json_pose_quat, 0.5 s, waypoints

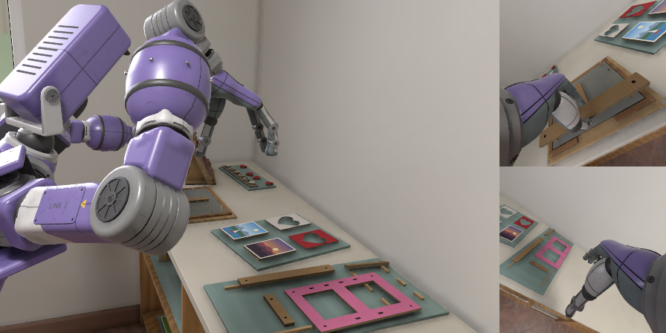R 425 -258 447, 0 0 -100, 100 0 0, 96, tips 15 -12 123, 21 106 124, 4 106 125, -13 107 122. L 488 602 74, 0 -1 -100, -100 -1 0, 17, tips 15 -24 124, 16 -68 125, 6 -44 73, -10 -40 64. Base. Camera 157 -1030 661, 34 89 -29, 94 -35 4
{"right": {"position": [0.425, -0.258, 0.447], "rotation": [0.001, 0.707, 0.707, 0.001], "gripper": 0.096, "thumb": [0.015, -0.012, 0.123], "index": [0.021, 0.106, 0.124], "middle": [0.004, 0.106, 0.125], "ring": [-0.013, 0.107, 0.122]}, "left": {"position": [0.488, 0.602, 0.074], "rotation": [0.002, 0.710, -0.705, 0.005], "gripper": 0.017, "thumb": [0.015, -0.024, 0.124], "index": [0.016, -0.068, 0.125], "middle": [0.006, -0.044, 0.073], "ring": [-0.010, -0.040, 0.064]}, "base": [0.000, 0.000, 0.000]}

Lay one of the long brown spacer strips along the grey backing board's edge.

{"left": {"position": [0.487, 0.612, 0.057], "rotation": [0.000, 0.710, -0.705, 0.002], "gripper": 0.015, "thumb": [0.015, -0.025, 0.124], "index": [0.016, -0.067, 0.125], "middle": [0.006, -0.043, 0.073], "ring": [-0.010, -0.040, 0.065]}}
